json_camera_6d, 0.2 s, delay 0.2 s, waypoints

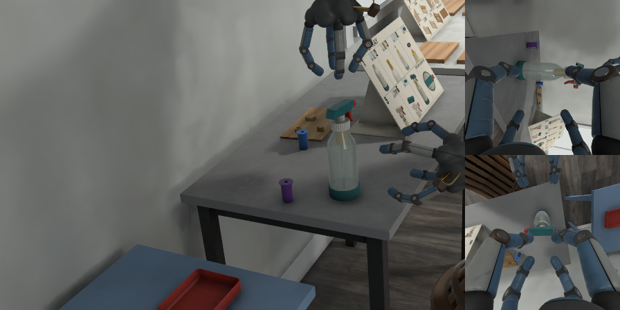R 246 -209 1524, 10 91 41, -99 9 4, 57, tips 0 -39 179, 38 0 179, 0 39 179, -39 0 179. L 398 15 1505, -71 -2 70, -64 -38 -67, 129, tips 0 74 179, 74 0 179, 0 -75 178, -74 0 179. Base. Camera 809, -13 -90 -41
{"right": {"position": [0.246, -0.209, 1.524], "rotation": [-0.002, 0.414, -0.910, -0.995, 0.092, 0.044], "gripper": 0.057, "thumb": [0.000, -0.039, 0.179], "index": [0.038, 0.000, 0.179], "middle": [0.000, 0.039, 0.179], "ring": [-0.039, 0.000, 0.179]}, "left": {"position": [0.398, 0.015, 1.505], "rotation": [-0.279, 0.926, -0.254, -0.642, -0.377, -0.668], "gripper": 0.129, "thumb": [0.000, 0.074, 0.179], "index": [0.074, 0.000, 0.179], "middle": [0.000, -0.075, 0.178], "ring": [-0.074, 0.000, 0.179]}, "base": [0.000, 0.000, 0.000]}

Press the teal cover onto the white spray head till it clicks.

{"done": true}
